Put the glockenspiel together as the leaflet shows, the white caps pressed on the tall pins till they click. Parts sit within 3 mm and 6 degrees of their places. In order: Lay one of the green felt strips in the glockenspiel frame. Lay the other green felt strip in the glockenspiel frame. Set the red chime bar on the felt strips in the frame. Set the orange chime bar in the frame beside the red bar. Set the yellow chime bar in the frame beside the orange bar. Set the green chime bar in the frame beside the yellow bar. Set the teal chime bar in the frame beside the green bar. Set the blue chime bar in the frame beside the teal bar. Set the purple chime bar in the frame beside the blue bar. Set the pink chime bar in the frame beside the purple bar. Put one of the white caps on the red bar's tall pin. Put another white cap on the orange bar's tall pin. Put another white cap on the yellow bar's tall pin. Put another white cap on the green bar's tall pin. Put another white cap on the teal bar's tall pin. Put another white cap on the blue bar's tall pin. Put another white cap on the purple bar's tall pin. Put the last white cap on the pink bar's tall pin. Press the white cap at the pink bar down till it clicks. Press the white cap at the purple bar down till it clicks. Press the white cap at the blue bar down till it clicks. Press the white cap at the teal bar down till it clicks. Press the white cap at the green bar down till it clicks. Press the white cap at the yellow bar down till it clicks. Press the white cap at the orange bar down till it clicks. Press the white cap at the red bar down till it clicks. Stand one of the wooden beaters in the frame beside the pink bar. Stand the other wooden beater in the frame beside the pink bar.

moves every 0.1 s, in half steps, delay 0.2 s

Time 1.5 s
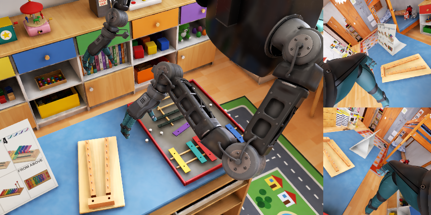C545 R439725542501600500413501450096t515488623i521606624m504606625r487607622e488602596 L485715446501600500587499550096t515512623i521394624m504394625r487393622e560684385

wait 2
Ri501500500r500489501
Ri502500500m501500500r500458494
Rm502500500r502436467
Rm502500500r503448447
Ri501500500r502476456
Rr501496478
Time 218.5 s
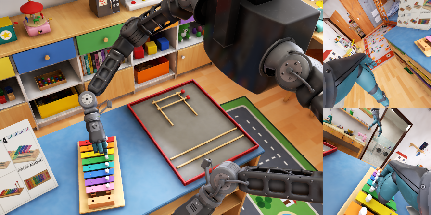C545 R448773460517594470523467408000t521544580i517547624m506544575r490540566e477693558 L521732361500600500586500550096t515512623i521394624m504394625r487393622e626653350

R502502501
hold
hold
hold
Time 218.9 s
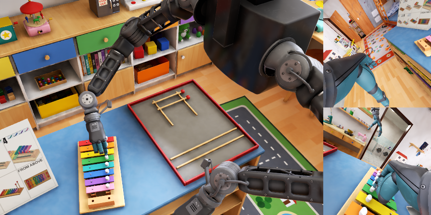C545 R449773460517594470523467408000t521544580i517547624m506544575r490540566e477693558 L521732361500600500586500550096t515512623i521394624m504394625r487393622e626653350

R500506500
R500514500
R502518501
R501520502
R503522505i500502501
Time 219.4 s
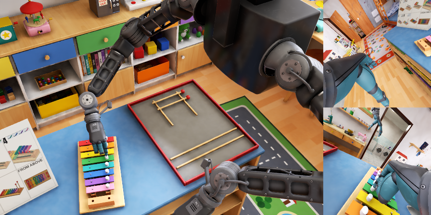C545 R449774460517594470523467408000t521544580i517547624m506544575r490540566e477693557 L521732361500600500586500550096t515512623i521394624m504394625r487393622e626653350

R503522505
R503514505
R503504503i499501500
R502492507
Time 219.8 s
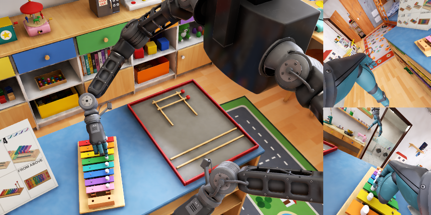C545 R448775460518594469523466409000t521544580i518548625m506544575r490540566e478694557 L520732361500600500586500550096t515512623i521394624m504394625r487393622e626653350

R498484514
R492486535
R490494551i500499500e501482534
R495500540i500498500
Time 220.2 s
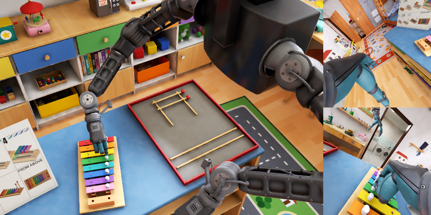C545 R448773462517594470523467408000t521544580i517548625m506544575r490540566e478692560 L521732361500600500586500550096t515512623i521394624m504394625r487393622e626653350

R498502516i500499500
R500500500
hold
R499502502
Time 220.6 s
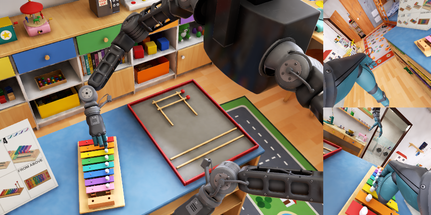C545 R447773468517594470523467408000t521544580i517548624m506544575r490540566e478691563 L521732361500600500586500550096t515512623i521394624m504394625r487393622e626653350

R500508500
R502514499
R502518499
R502520501
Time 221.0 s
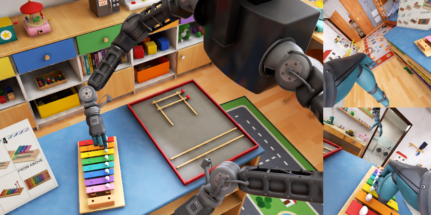C545 R447774468517594470523467408000t521544580i517548625m506544575r490540566e478691563 L521732361500600500586500550096t515512623i521394624m504394625r487393622e626653350

R503522503
R505522505
R503514505
R501502502
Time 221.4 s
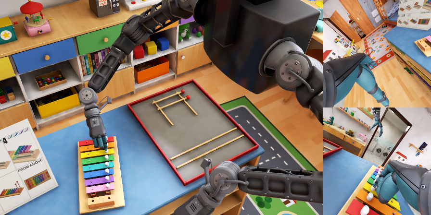C545 R447775468518594469523466409000t521544580i517548624m506544575r490540566e478692562 L521732361500600500586500550096t515512623i521394624m504394625r487393622e626653350

R500492506
R499484512
R494486536
R492494552
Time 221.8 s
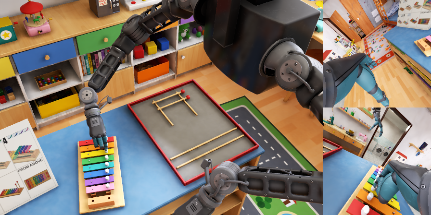C545 R447774469517594470523467408000t521544580i517548625m506544575r490540566e478691564 L521732361500600500586500550096t515512623i521394624m504394625r487393622e626653350

R494500542
R498500516
hold
hold
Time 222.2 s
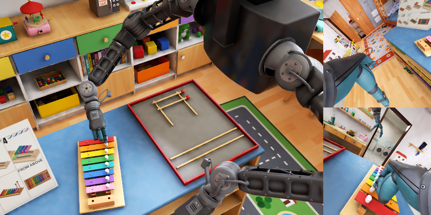C545 R446773477517594470523467408000t521544580i517548625m506544575r490540566e480689568 L521732361500600500586500550096t515512623i521394624m504394625r487393622e626653350

hold
hold
R501508498
R502516501
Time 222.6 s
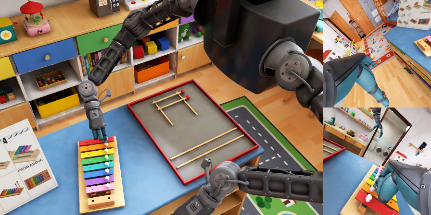C545 R446773477517594470523467408000t521544580i517548625m506544575r490540566e480689568 L521732361500600500586500550096t515512623i521394624m504394625r487393622e626653350

R504520501
R501520502
R503522503e498504491
R505522505
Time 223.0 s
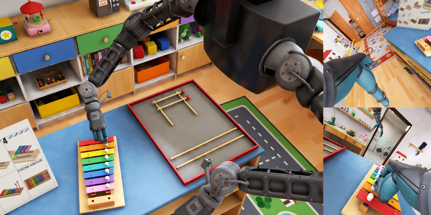C545 R446775476517594470523466409000t521544580i517548625m506544575r490540566e480691567 L521732361500600500586500550096t515512623i521394624m504394625r487393622e626653350

R503514505
R503502503
R501492504
R499484512
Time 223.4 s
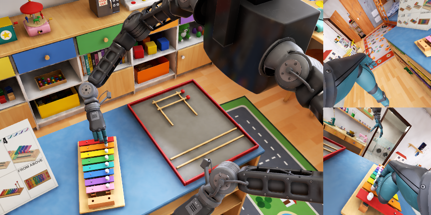C545 R446775477518594469523466409000t521544580i517549625m506544575r490540566e480690567 L521732361500600500586500550096t515512623i521394624m504394625r487393622e626653350

R492486535
R491494554
R494500542
R500500516
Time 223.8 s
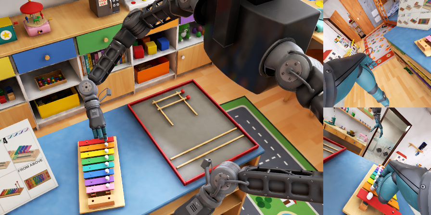C545 R446773480517594470523467408000t521544580i517548625m506544575r490540566e480688570 L521732361500600500586500550096t515512623i521394624m504394625r487393622e626653350

hold
hold
R500508500
R500516500
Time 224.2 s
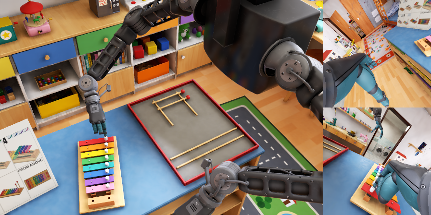C545 R445773485517594470523467408000t521544580i517548625m506544575r490540566e481687572 L521732361500600500586500550096t515512623i521394624m504394625r487393622e626653350

R502520499
R504520501
R505522504
R505522504
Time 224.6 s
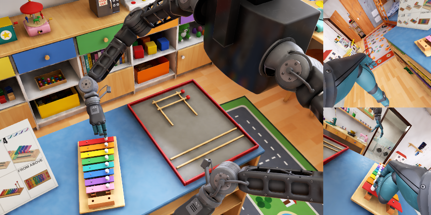C545 R445775485517594470523467409000t521544580i517548625m506544575r490540566e481689571 L521732361500600500586500550096t515512623i521394624m504394625r487393622e626653350

R503514503
R503500503
R505476504502504501500e496478522
R509454507501508498500
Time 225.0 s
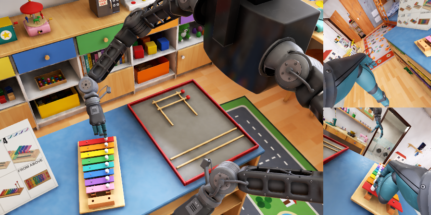C545 R445775485517594470523466409000t521544580i517549625m506544575r490540566e481689571 L521732361500600500586500550096t515512623i521394624m504394625r487393622e626653350

R514452518501518498500
R525468528499528496500
R536480533498534493500
R533484532498534493500
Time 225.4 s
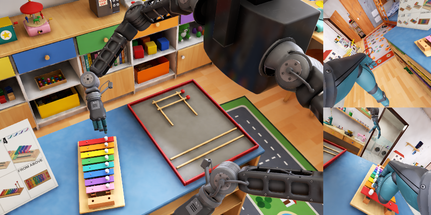C545 R446768487516594469517467407000t521544580i517548625m506544575r490540566e482683578 L521732361500600500586500550096t515512623i521394624m504394625r487393622e626653350

R523486527497528495500
R517490519499520496500
R510496509499510498500
hold
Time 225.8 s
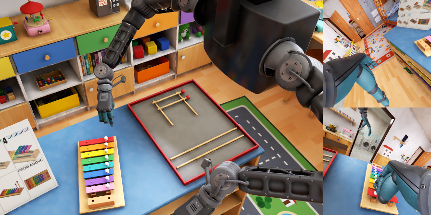C545 R453764493512593465492466406000t521544580i517548625m506544575r490540566e489675591 L521732361500600501586500550096t515512623i521394624m504394625r487393622e626653350

R500500500
hold
Ri500501500
Rt500500508i499509502
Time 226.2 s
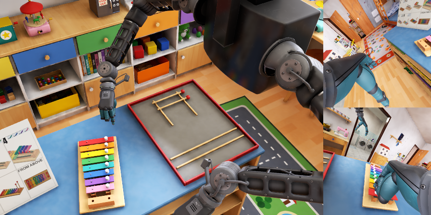C545 R454764494512593464489465407000t521544580i517548625m506544575r490540566e489674592 L521732361500600500586500550096t515512623i521394624m504394625r487393622e626653350

Rt498493528i497528505
Rt496469543i497545503
Rt495446534i499545499
Rt496451517i500535495
Rt498472502
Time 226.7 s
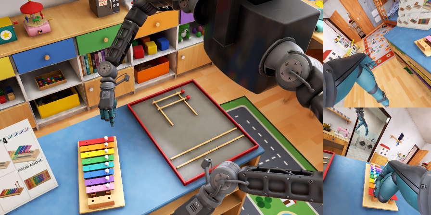C545 R454764494512593464489465407017t518530616i515579629m506544575r490540566e489674592 L521732361500600500586500550096t515512623i521394624m504394625r487393622e626653350

Rt499489499
Rt500496499
Ri500503499
R502500501502502499500t500505501i500494501
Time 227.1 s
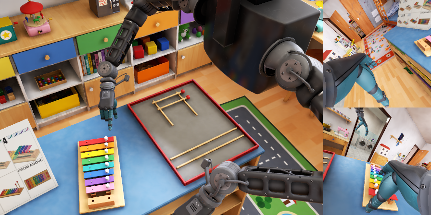C545 R454764494512593464489465407070t515489623i515603625m506544575r490540566e489674592 L521732361500600500586500550096t515512623i521394624m504394625r487393622e626653350

R514502510505510495500t500512501i500488501
R526502520508520492500t500513501i500488501e516480523
R539502530511528489500t500511498
R545502533514532487500t500510493i500493491
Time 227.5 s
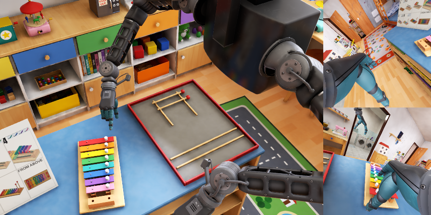C545 R456764495512593466484468407057t515496625i515594627m506544575r490540566e489673592 L521732361500600500586500550096t515512623i521394624m504394625r487393622e626653350

R543502533514534485500t500512485i500490486
R543504533513534485500t501511485i501489483
R543504533512536487500t501511489i501491489
R544504535510536486500t501512495i501490495
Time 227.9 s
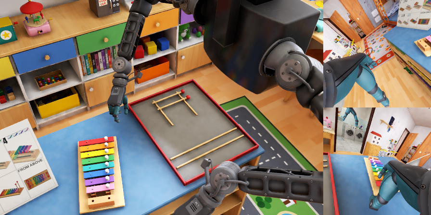C545 R465764503515595473457481411033t516513612i515580613m506544575r490540566e492663599 L521732361500600500586500550096t515512623i521394624m504394625r487393622e626653350

R542504535510536486500t501514498i501490499
R543506533510536486500t500506499i500499499m500500499
R541504530510536488500t500501499i500498499m500500498r500500499
R541504532507538490500t501502500i501495500m500500499r499500500
